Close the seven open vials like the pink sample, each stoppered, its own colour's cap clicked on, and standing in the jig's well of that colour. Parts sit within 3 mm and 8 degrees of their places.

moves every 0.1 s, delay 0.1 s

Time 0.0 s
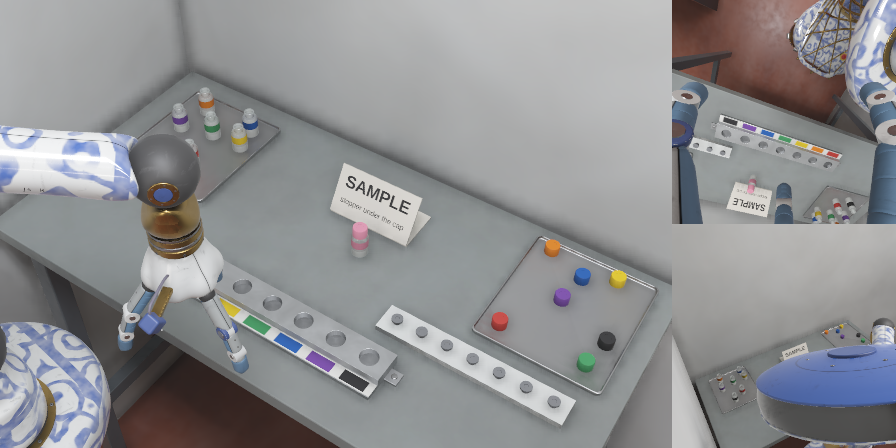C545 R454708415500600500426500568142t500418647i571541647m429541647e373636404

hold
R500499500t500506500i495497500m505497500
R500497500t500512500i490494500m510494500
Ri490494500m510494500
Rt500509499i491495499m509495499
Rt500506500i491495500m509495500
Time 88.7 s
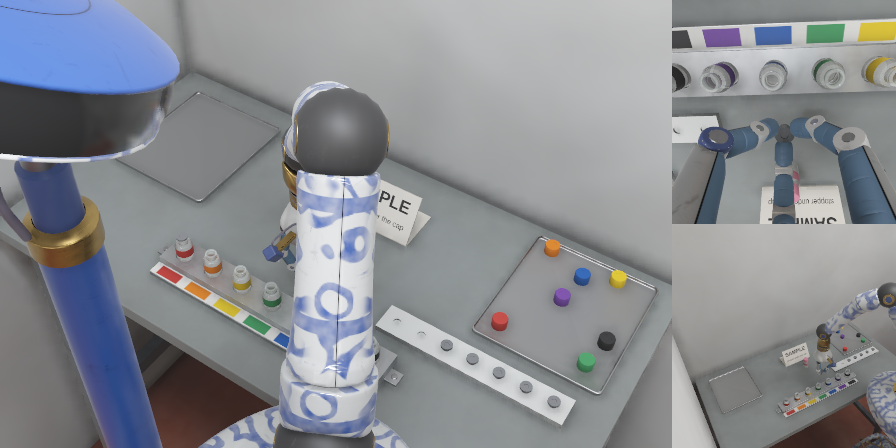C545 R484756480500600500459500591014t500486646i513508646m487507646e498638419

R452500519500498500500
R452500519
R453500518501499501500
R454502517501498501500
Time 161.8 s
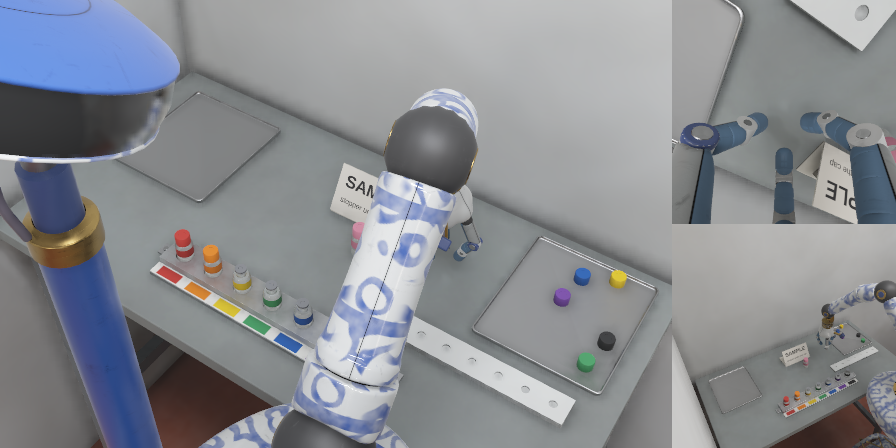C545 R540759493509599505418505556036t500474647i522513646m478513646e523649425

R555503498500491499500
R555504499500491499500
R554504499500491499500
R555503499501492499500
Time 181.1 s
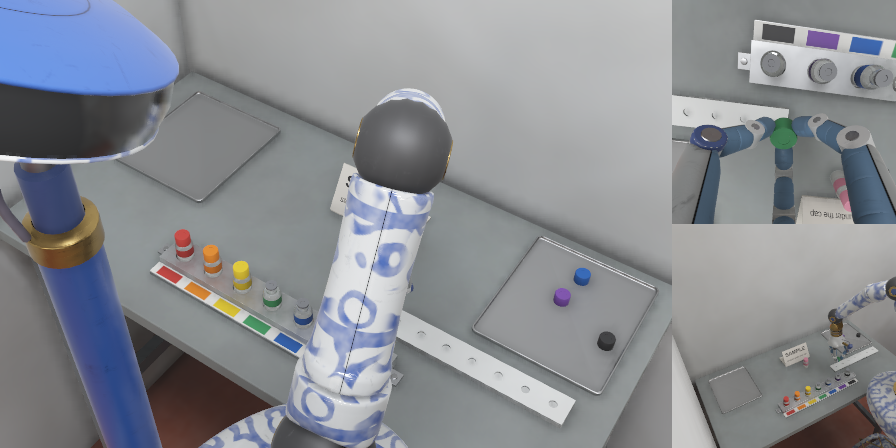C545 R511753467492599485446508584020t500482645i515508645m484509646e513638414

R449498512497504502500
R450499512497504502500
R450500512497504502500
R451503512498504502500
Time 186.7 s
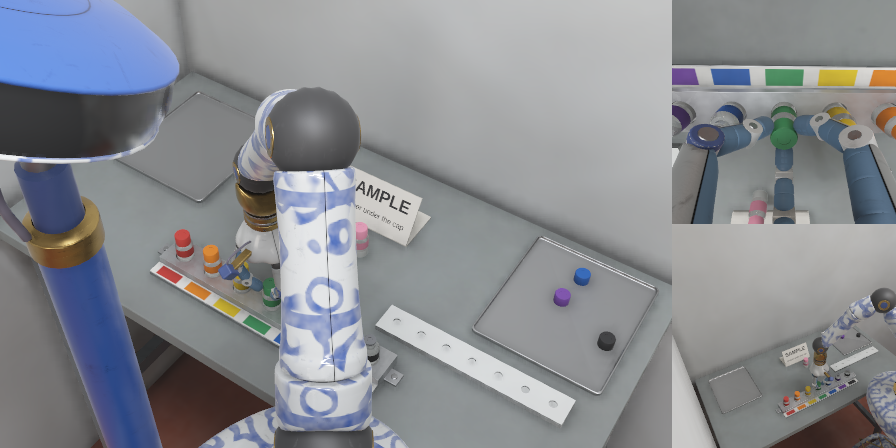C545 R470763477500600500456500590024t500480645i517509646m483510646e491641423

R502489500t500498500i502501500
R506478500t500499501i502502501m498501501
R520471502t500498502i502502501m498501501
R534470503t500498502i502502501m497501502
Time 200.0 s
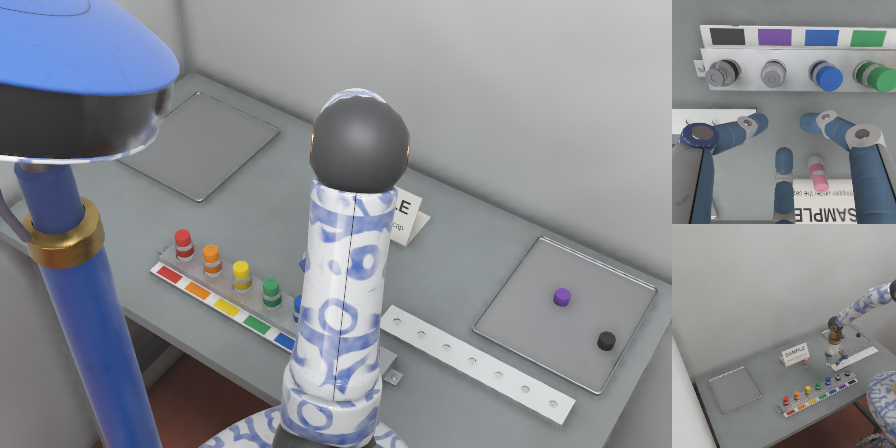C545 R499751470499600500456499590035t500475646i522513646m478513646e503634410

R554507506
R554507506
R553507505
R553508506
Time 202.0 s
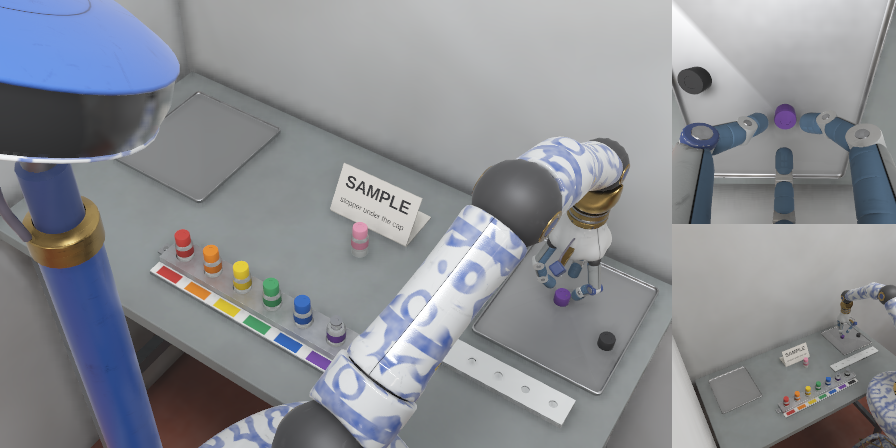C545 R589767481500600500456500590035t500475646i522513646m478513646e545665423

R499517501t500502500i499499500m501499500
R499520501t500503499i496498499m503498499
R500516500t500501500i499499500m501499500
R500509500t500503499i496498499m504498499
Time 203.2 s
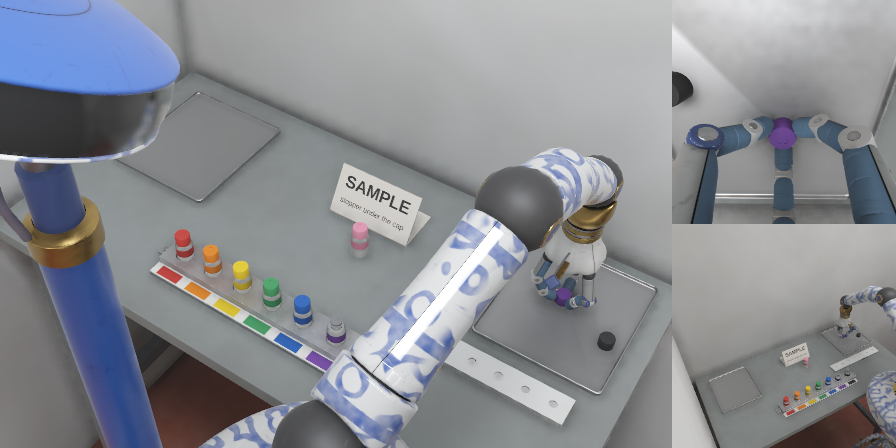C545 R588775481500600500456500590020t500481645i515509645m485508644e547669425

hold
R498488499
R494475498
R481466496499500500500
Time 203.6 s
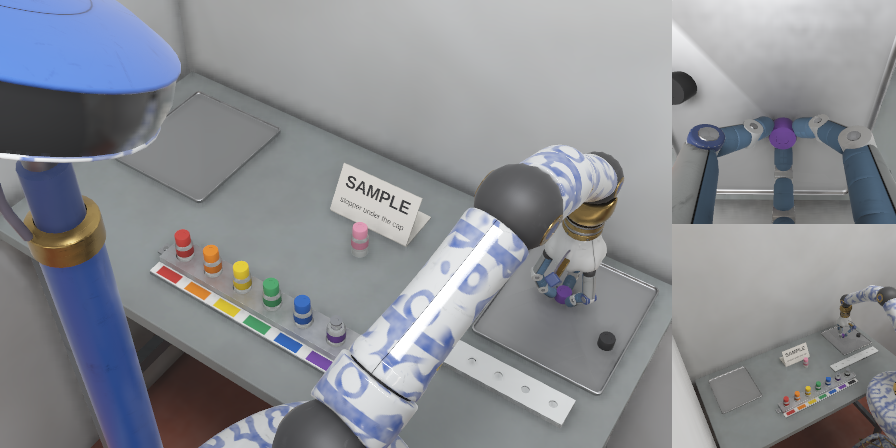C545 R588771481500600500456500590020t500481645i515509645m484508644e546668425

R468464493498500501500
R457470491497500502500
R451479489497500503500
R448487488496500503500
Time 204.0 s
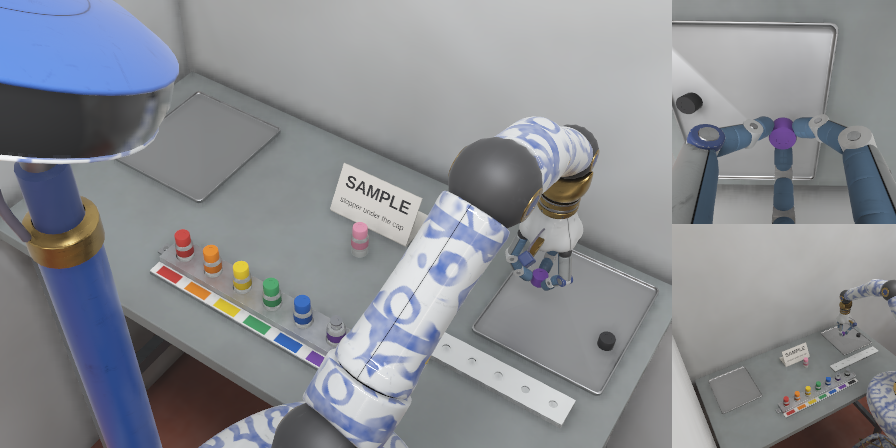C545 R573758478499600498456501590020t500481645i515509645m484508644e538655420

R446492488495500503500
R445495488495500503500
R445496488495500504500
R445496488495500504500
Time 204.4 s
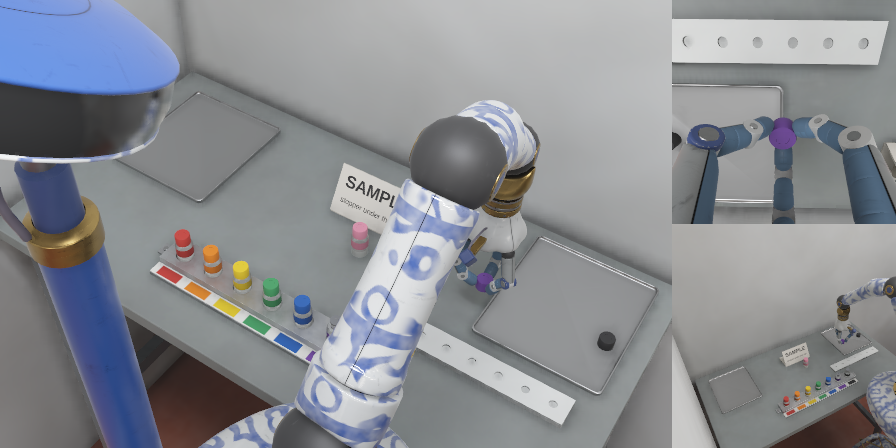C545 R550755472496600492455505589020t500481645i515509645m484508644e527645417

R446496488495500504500
R446497489496500504500
R445497489496500504500
R446498488495500503500
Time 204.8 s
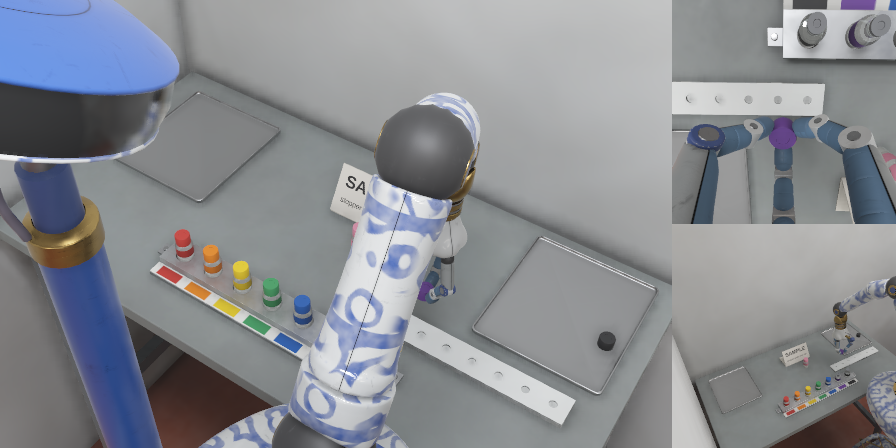C545 R527753467491599486455508589020t500481645i515509645m484508644e518639414

R447499488495500503500
R449502489496500503500
R452505490497500503500
R463509492
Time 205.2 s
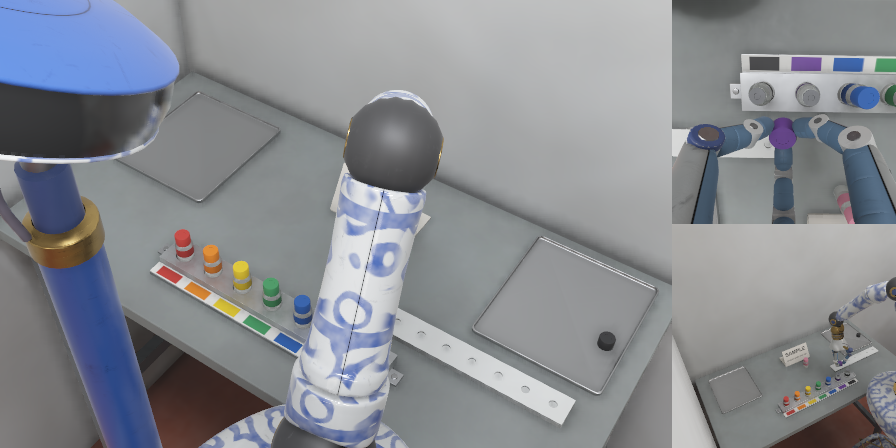C545 R507753462488597481455512588020t500481645i515509645m484508644e510637414

R477511495498500502500
R489508498i489492494m512495494
hold
R500500499
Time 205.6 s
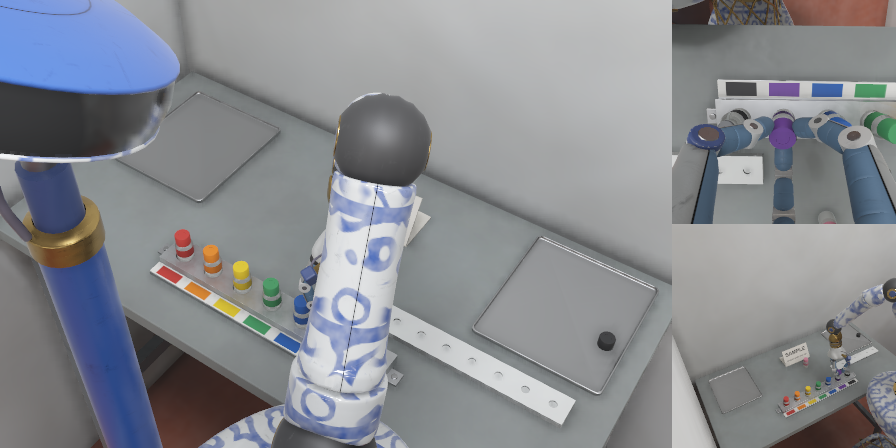C545 R495757459486597478455513588020t500481645i515509645m485509644e508638416

hold
hold
hold
R503502505495500504500
R506504508490500508500
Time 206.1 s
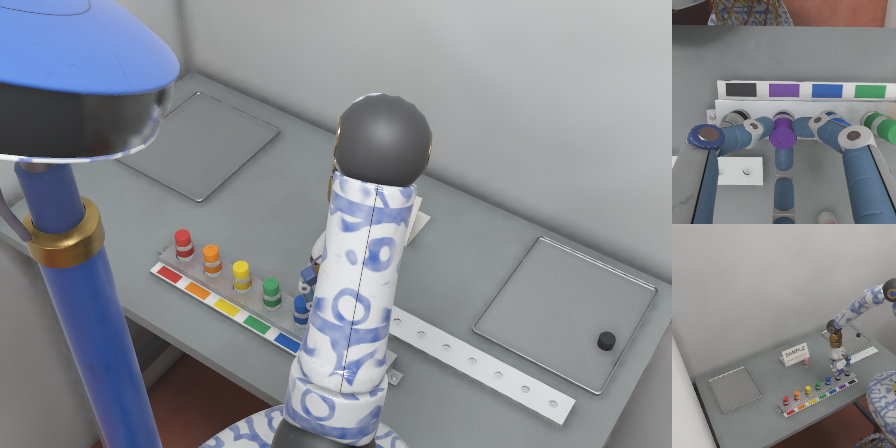C545 R495757459486597478455513588020t500481645i515509645m485509644e508638416

R506505508489500507500
R503505504493500505500
R500504500497500502500
R500503499
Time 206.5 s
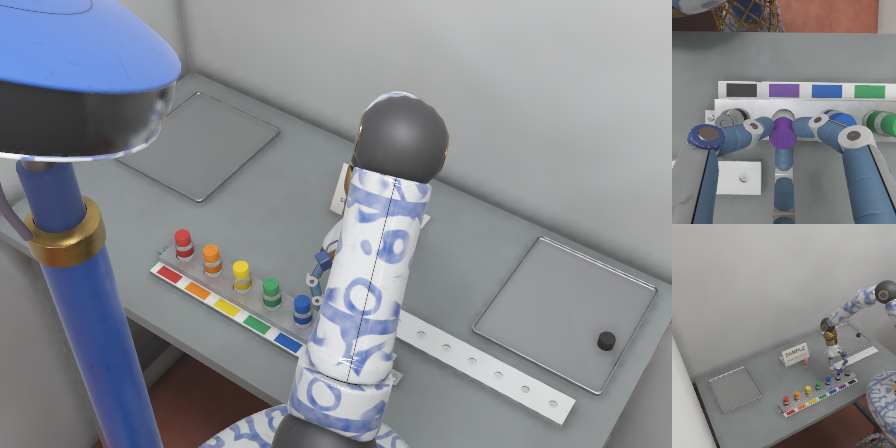C545 R497759461477591466453520586020t500481645i515509645m485509644e513645424

R499502499
R499502498501500499500
R498501496506500496500
R497500496512500492500
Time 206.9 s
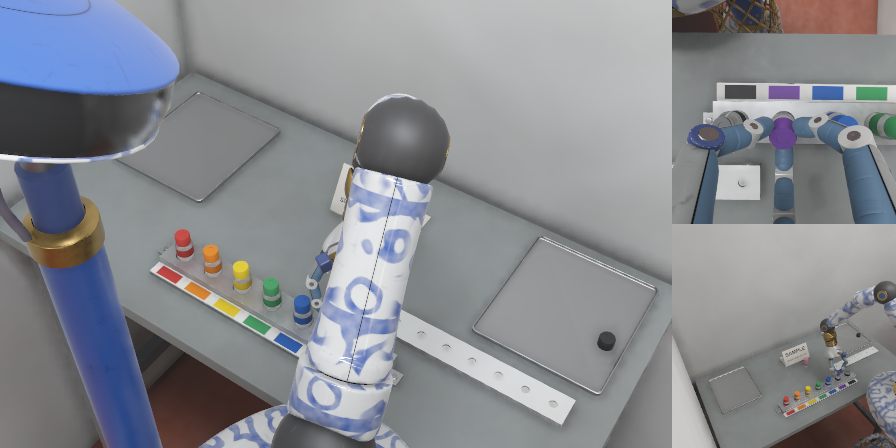C545 R497760461477591466453521586020t500481645i515509645m485509644e513645425

R497500496516500489500i488493494m511493495
R498500496517500489500
R498501496516500489500
R498501497515500489500
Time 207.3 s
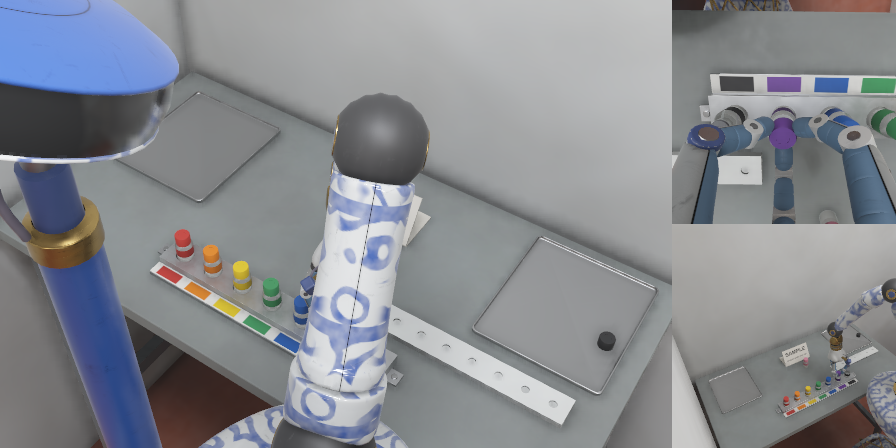C545 R496761460490598486455508589020t500481645i515509645m484509645e506637416

R498500498510500493500
hold
Rm513494494
hold
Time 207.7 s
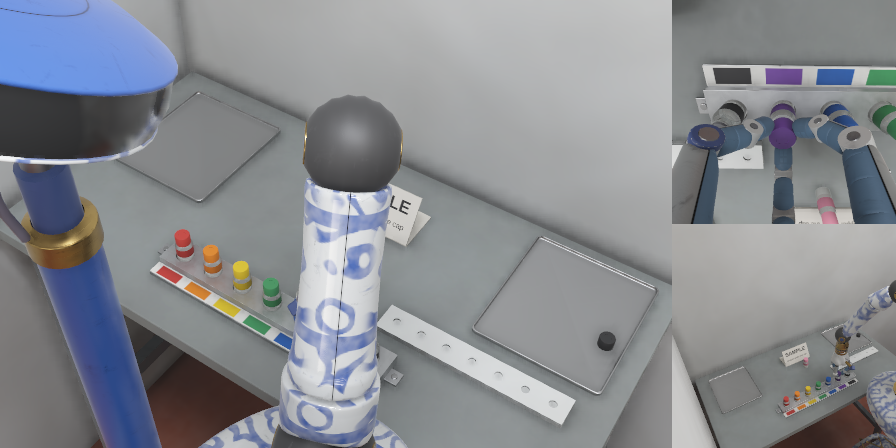C545 R496761459500600501456500590020t500481645i515509645m484508645e501633410

R500501500t500513494i485490491m517492491
R501503500t500523486i473483479m528485479
R501505500t500530480i466480470m535480469
R500506500
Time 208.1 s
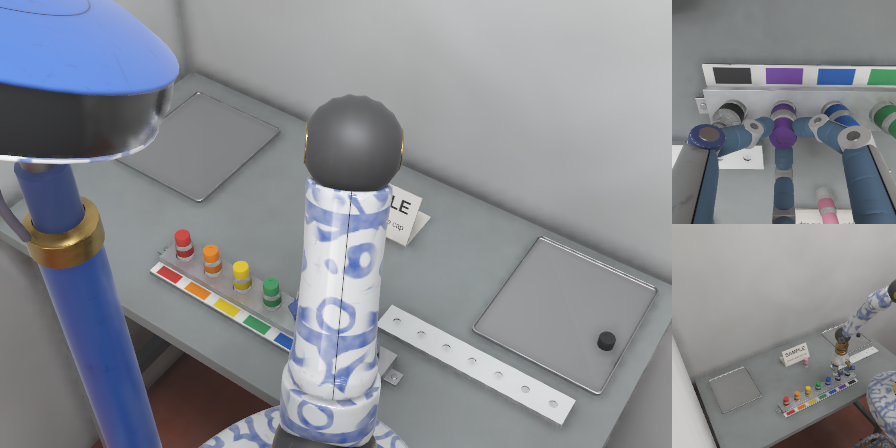C545 R496762459500600500456500590019t500482645i515509645m485509645e501633411

R500506500i466480470
R500506500
R500507500t500528482
Rm534480471
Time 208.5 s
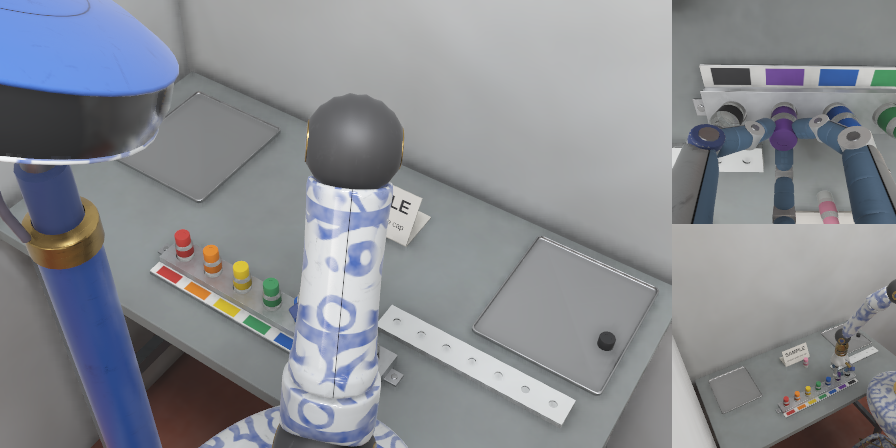C545 R496763459500600500456500590018t500483644i514509644m486509644e501634412

R500505500
R500502500
R500499500
R500497500
R500495500
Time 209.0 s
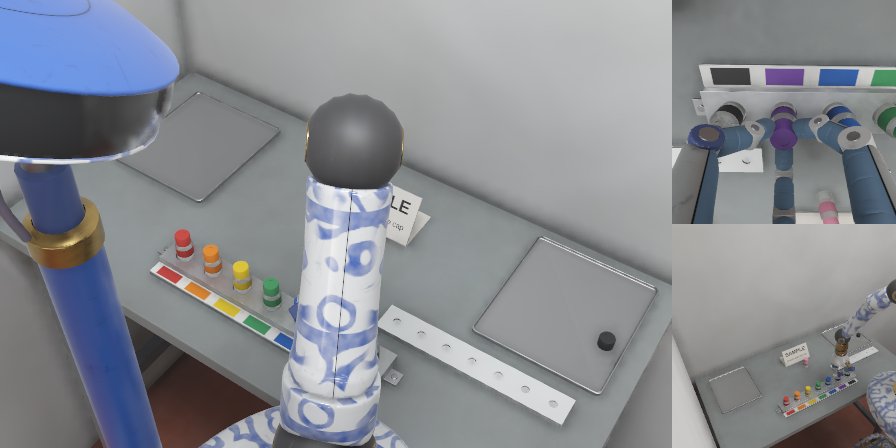C545 R496763459500600500456500590018t500483644i514509644m485508644e501634412

R500495500
hold
hold
hold
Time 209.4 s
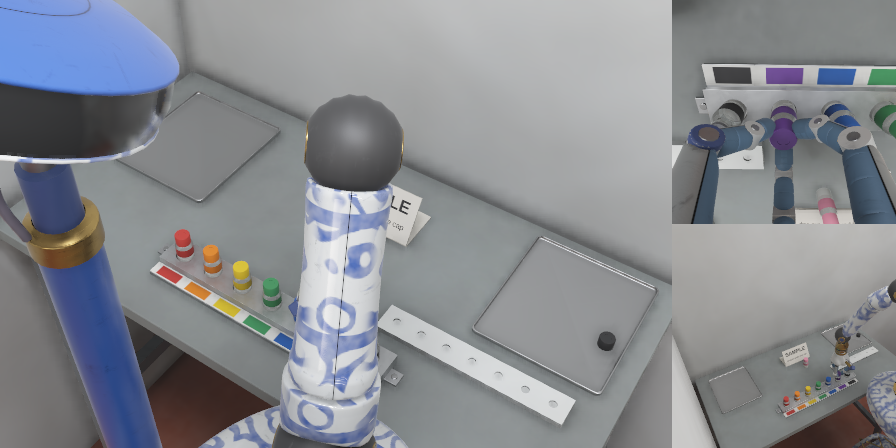C545 R496762460500600500456500590018t500483644i514509644m485508644e501633410

R500503500t500515493i481488488m520489488
R500505500t500499500i499500500m501500500
R500504500i501500500m499500500
Rt500499500i501501500m499501500
Rt500499499i501501499m499501499
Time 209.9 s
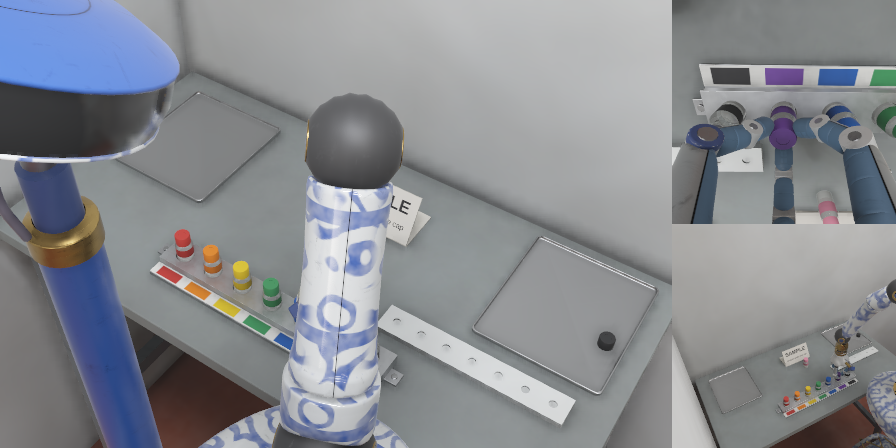C545 R496763460500600500456500590021t500481645i515510645m484509645e501634412

hold
hold
R500498500
R502488500
R506478500t500495502i505502502m496502502
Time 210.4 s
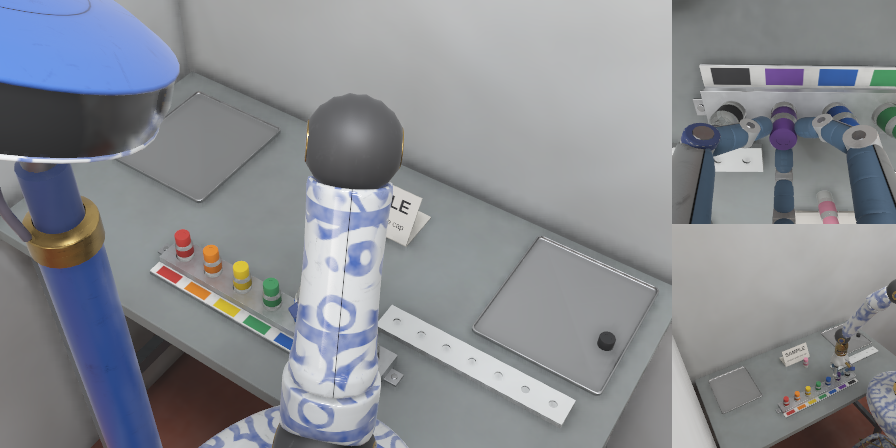C545 R496762459500600500456500590025t500479644i516511644m482510644e501634411

R520472499t500495503i506502503
R535474499m496502502
R546486499
R551499500
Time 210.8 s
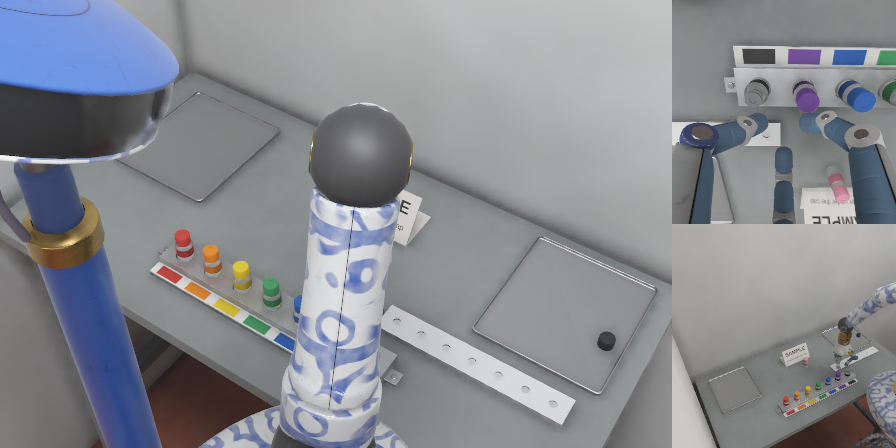C545 R507752459500600501456499590034t500474646i522513647m479512646e503630403

R553506500
R554507499
R554507499
R554508499
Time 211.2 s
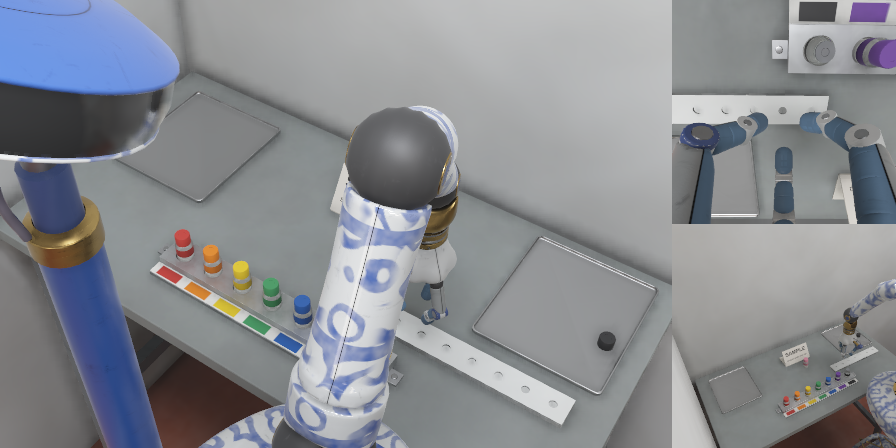C545 R530754460499600500456500590035t500474647i522513647m478512646e511632404

R554508499
R553507499
R553507499
R554508500
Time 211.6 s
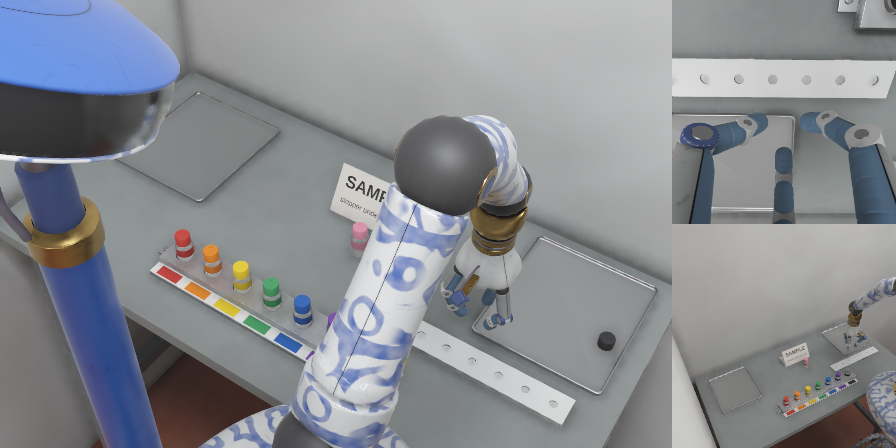C545 R553757459499600500456500590035t500474647i522513647m478512646e522637407

R554508500
R553507500
R552507499
R552508499
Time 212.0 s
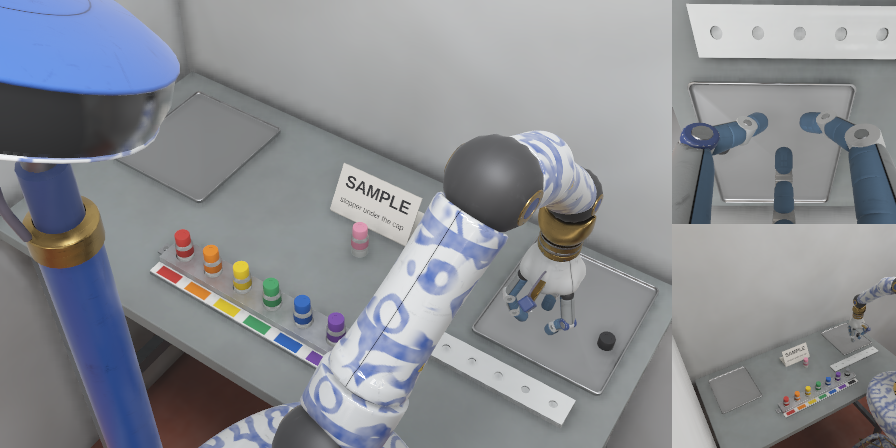C545 R576760460499600500456500590035t500474647i522513647m478512646e535645410

R551509500
R547510500
R537510500
R525509500
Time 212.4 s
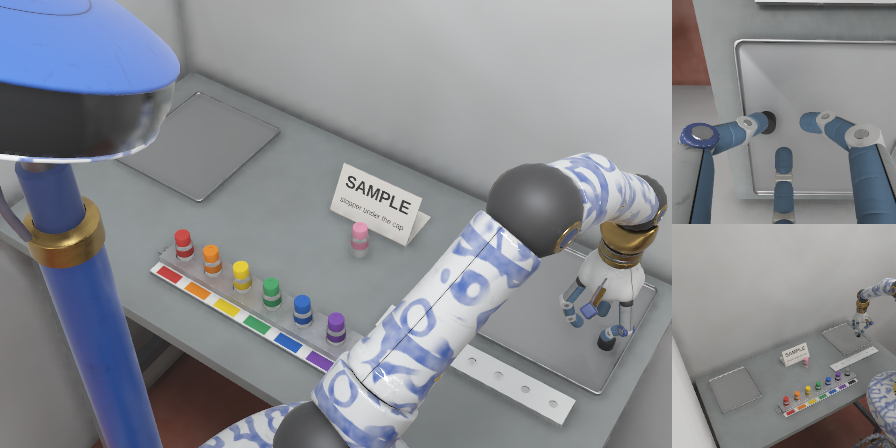C545 R597765459499600500456500590035t500474647i522513647m478512646e547656412

R513505500
R504502500
hold
hold
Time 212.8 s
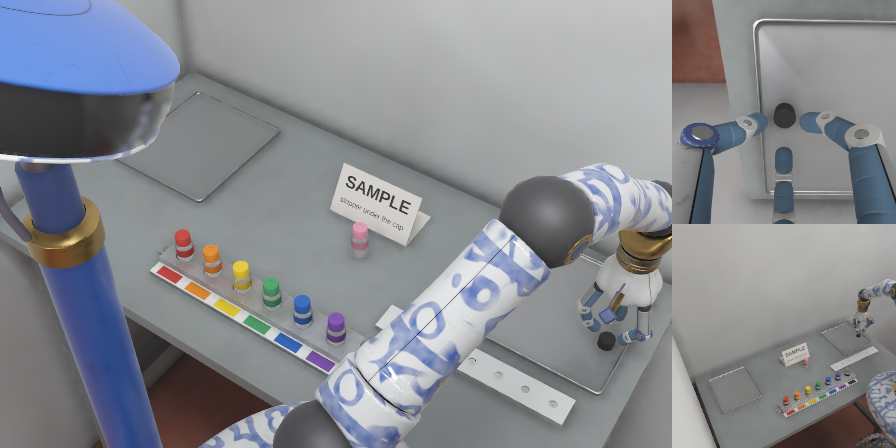C545 R602767459500600500456500590035t500474647i522513647m478512646e551661412

hold
hold
R500508500
R500516499t500502500i498499500m501499500
R500518499t500504499i495497498m504498499
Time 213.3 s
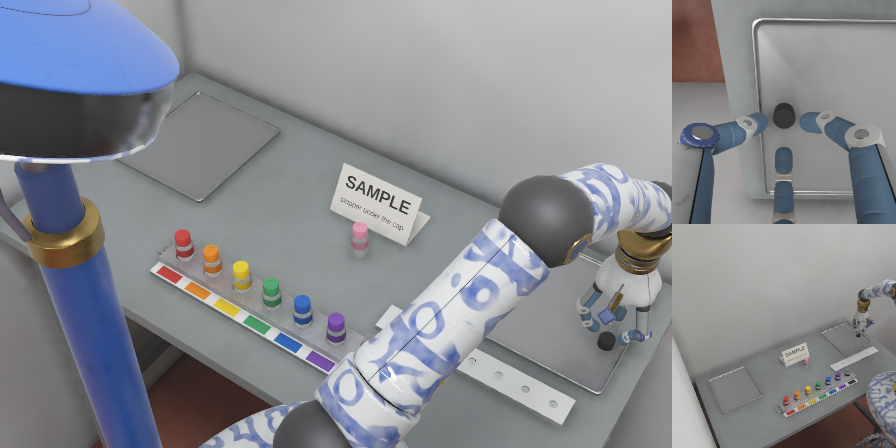C545 R602767460500600500456500590035t500474647i522513647m478512646e551661413

R500515500t500502500i498499500m501500500
R499509500t500504499i495497498m505497499
R500503500t500499501i501501501m499501501
hold
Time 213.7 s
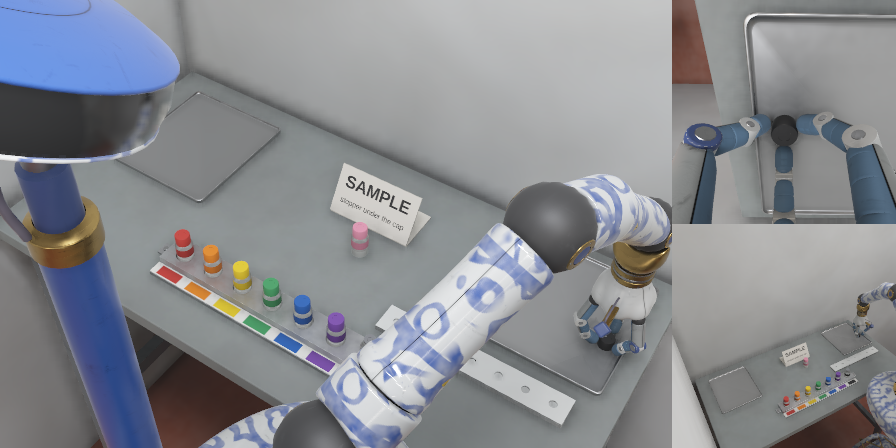C545 R602774459500600500456500590029t500477646i519511646m481511646e553665414

Rt500501501i500500501m501500501
Rt500505500i496498500m504498500
Rt500506500
Rt500506500i496497500m505497500
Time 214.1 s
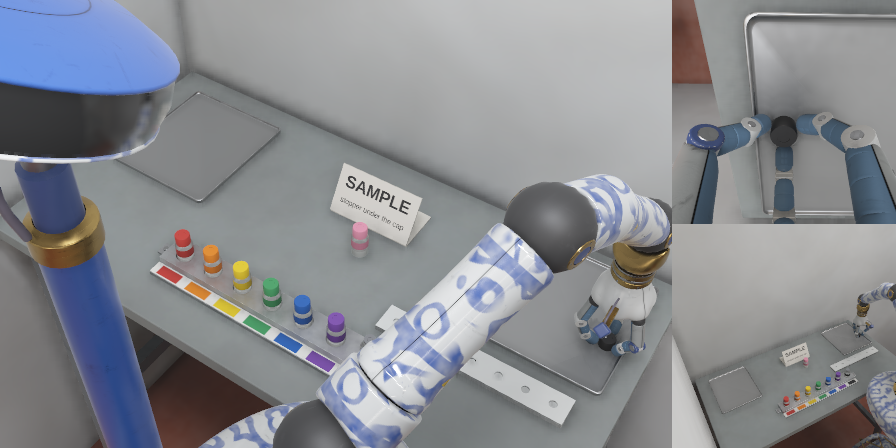C545 R602774459500600500456500590026t500479647i518511647m482511647e553665414

Rt500503499i498498499m503498499
Rt500507496i491495495m509494495
Rt500512493i485491491m515491491
Rt500513493i484490491m516490490
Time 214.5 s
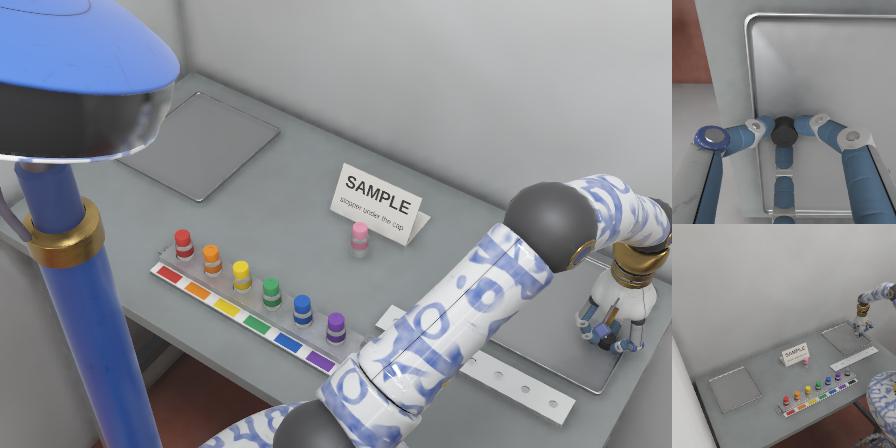C545 R602774459500600500456500590022t500481648i517510647m484510647e553665414

Rm516491491
Ri485491492
hold
Rm516492491
hold
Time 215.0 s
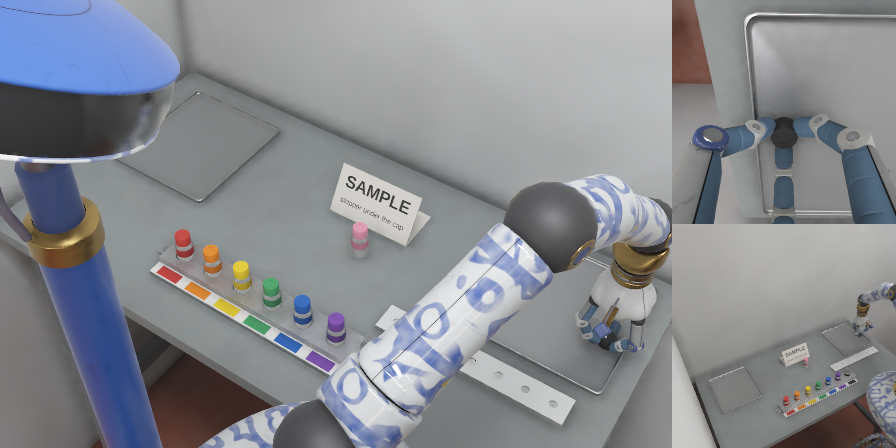C545 R602774459500600500456500590020t500483646i515509646m485509646e553665414

R499498500
R497489500
R492478499499500501500
R478473498
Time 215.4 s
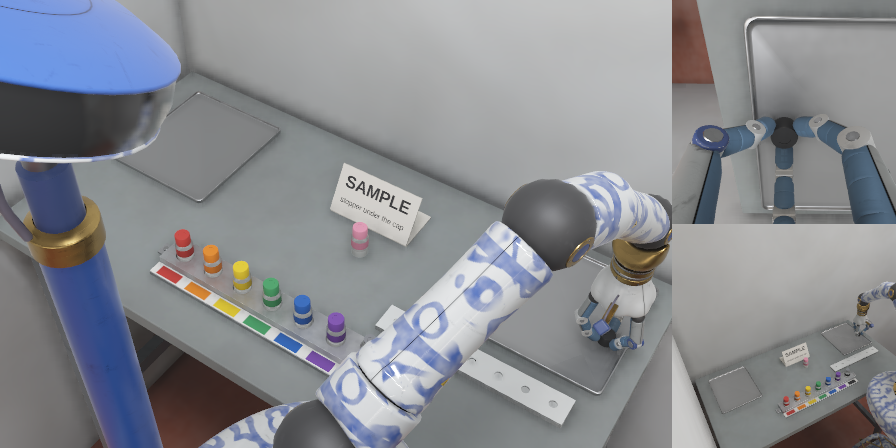C545 R602773459500600500456500590020t500483646i515509646m485509646e552663413

R464473497498500502500e474470498
R453480496497500502500e471472500
R448487497496500503500
R447491496496500503500
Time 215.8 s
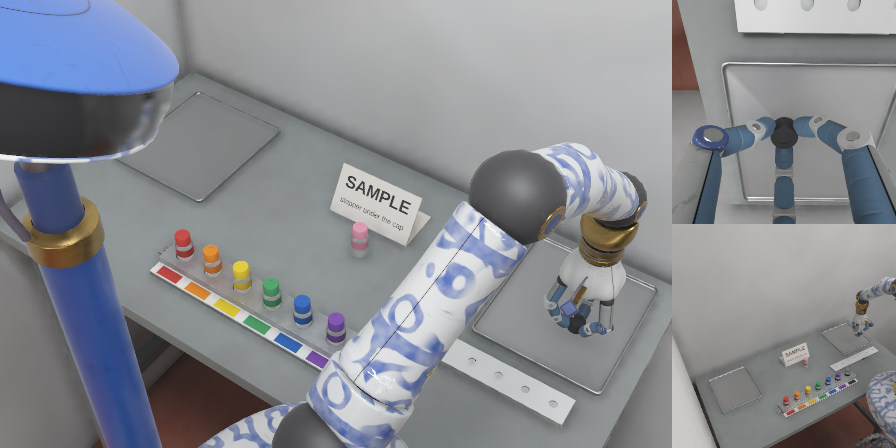C545 R585762458498600497456502590020t500483646i515509646m485509646e542652412

R447492496496500503500
R447493496495500503500
R447493496495500504500
R446493496495500504500
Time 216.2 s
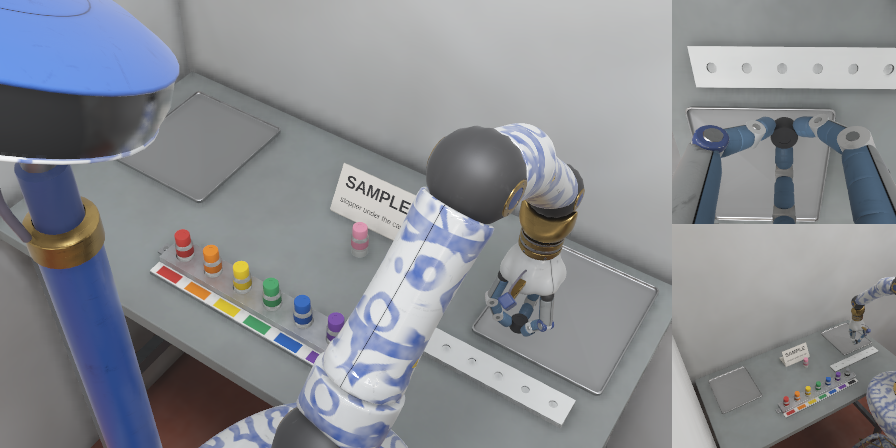C545 R562758456495599491456506589020t500483646i515509646m485509646e531643411

R446493496496500504500
R447493496496500503500
R447493496496500503500
R447494496496500504500
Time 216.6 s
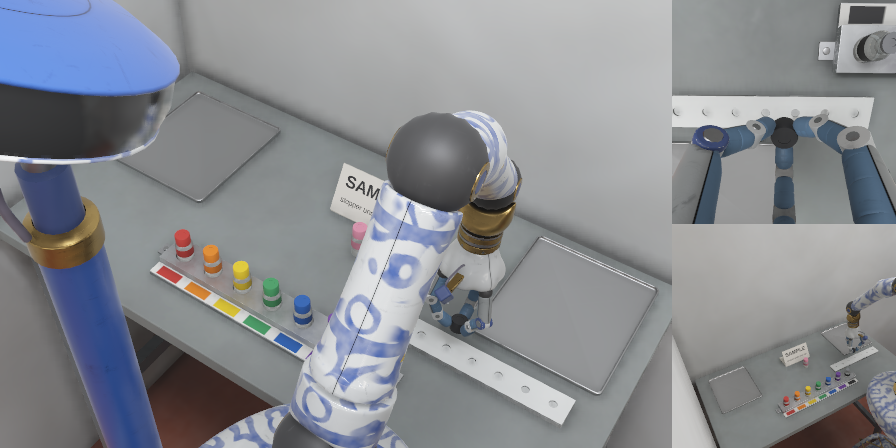C545 R539755453491599486455509589020t500483646i515509646m485509646e521637409

R448495496496500504500
R450498496496500503500
R453501497496500503500
R464507498
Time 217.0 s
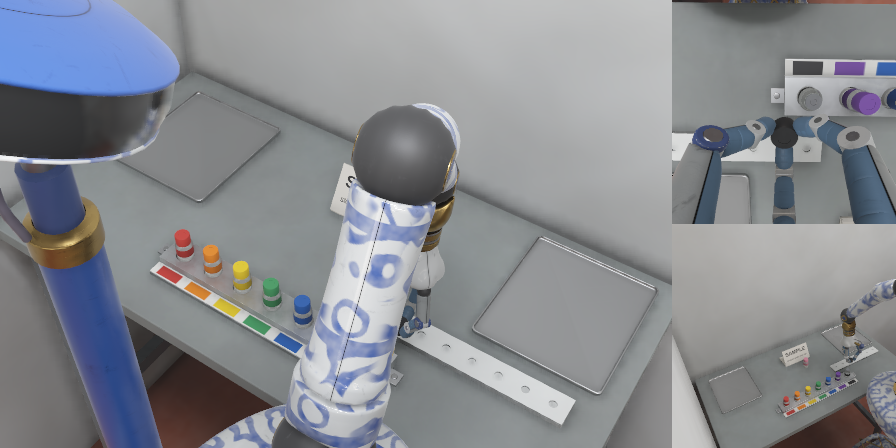C545 R517754451488597481455512588020t500483646i515509646m485509646e513634407

R477510498
R489507499499500501500
R497503500
hold
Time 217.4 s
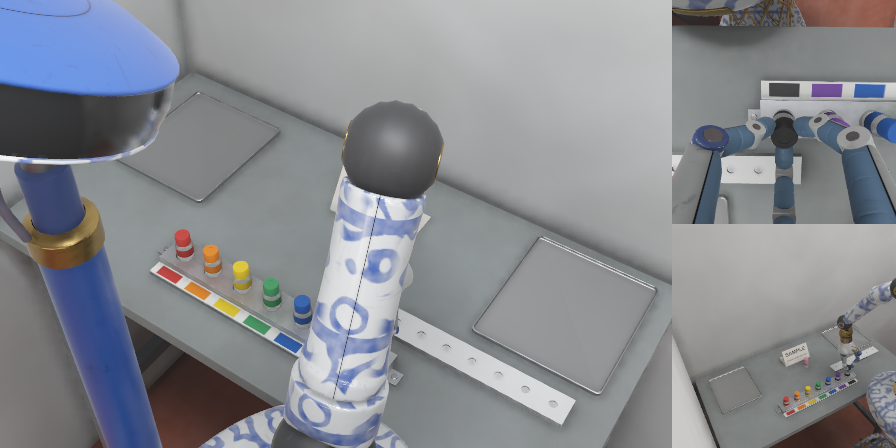C545 R508757450486597478455513588020t500483646i515509646m485509646e510635410

hold
hold
R503502503495500504500
R506503507490500508500
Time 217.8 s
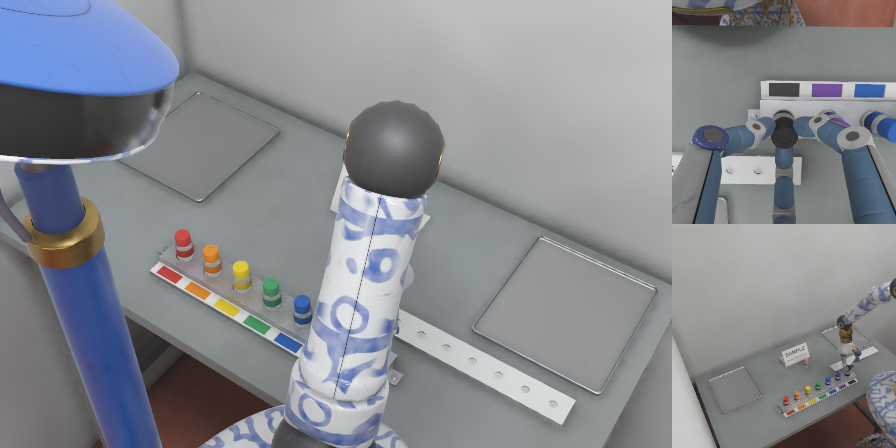C545 R508757450485596477454514588020t500483646i515509646m485509646e510635410

R506505507490500508500
R503505503493500505500
R501504500496500502500
R500503500
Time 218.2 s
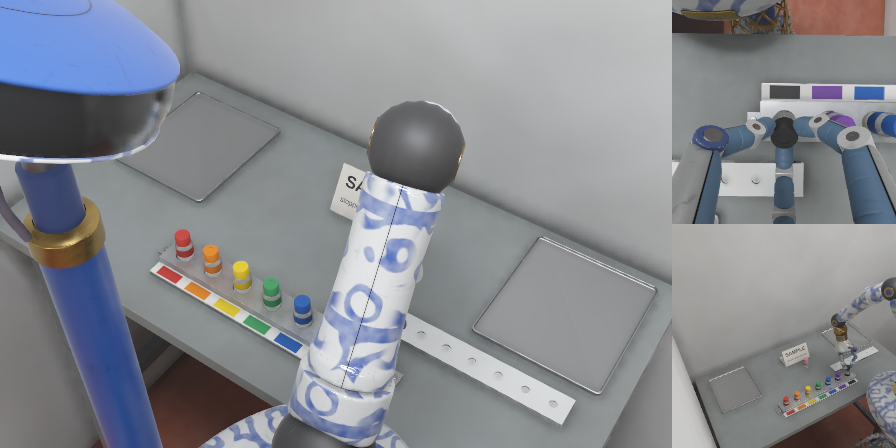C545 R510759452477591465453521586020t500483646i515509646m485509646e516641418

R499502499
R498501497501500499500
R498501496507500496500
R498501496513500492500
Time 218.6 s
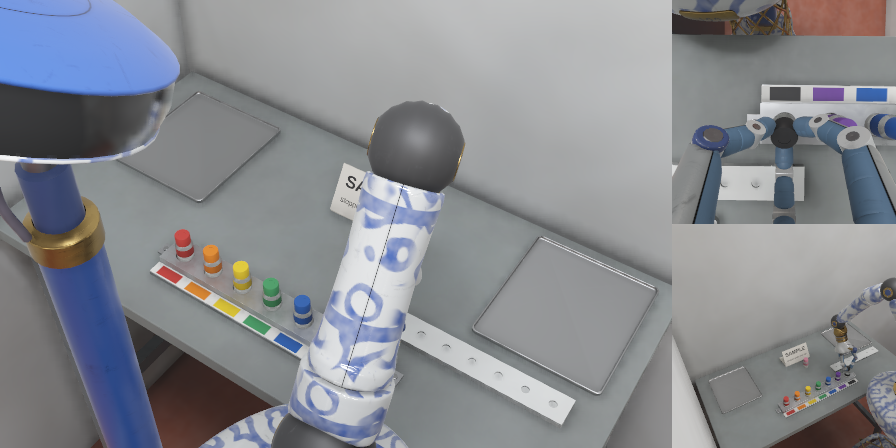C545 R510760452478591466453520586020t500483646i515509646m485509646e516642419

R497500496515500489500
R497500496516500488500
R497501496517500489500
R498501496516500490500
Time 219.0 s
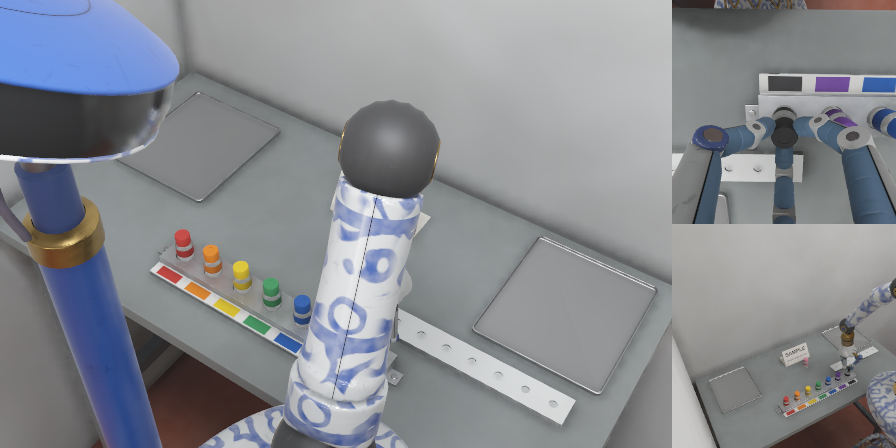C545 R509760451492599488455507589020t500483646i515509646m485509646e509634410

R499500498509500493500
R499500500503500497500
R500500500t500511495i485490492m516492491
hold
